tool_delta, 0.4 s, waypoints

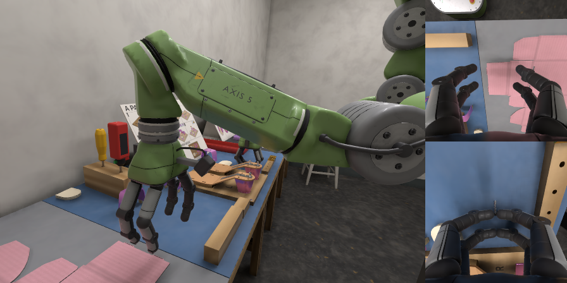R 167 346 877, 0 100 0, 89 0 -46, 3, tips 18 -10 131, 18 9 131, -18 7 130, -18 -7 130. L -77 233 316, 0 100 1, -45 1 -89, 68, tips 19 42 147, 18 -42 147, -18 -42 146, -18 42 147. Base. Camera 347, 1 26 97, 100 -4 0

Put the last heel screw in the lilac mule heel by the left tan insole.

R495500456500500500497t500501499i500497498m500498499r500501500 L500500500500500500501t500500500i500500500m500500500r500500500 B500500500
